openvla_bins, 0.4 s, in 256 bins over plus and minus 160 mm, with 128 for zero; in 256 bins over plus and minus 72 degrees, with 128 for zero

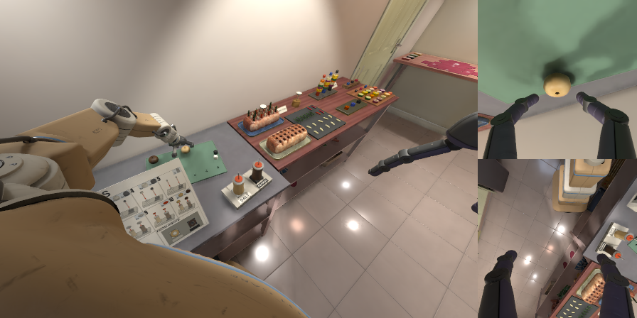R 325 49 277, 0 67 75, -87 -37 33, 126, tips 0 -74 146, 0 74 147. L -309 -72 900, -1 17 99, -100 1 -2, 60, tips 0 39 146, 0 -38 147. Base. Head 30 48. Camera 678, 0 -67 -75

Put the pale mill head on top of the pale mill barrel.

128 128 128 128 128 128 255 128 128 128 128 128 128 128 137 140 128 128 128 110 128 124 128 128 133 128 128 128 128 128 128
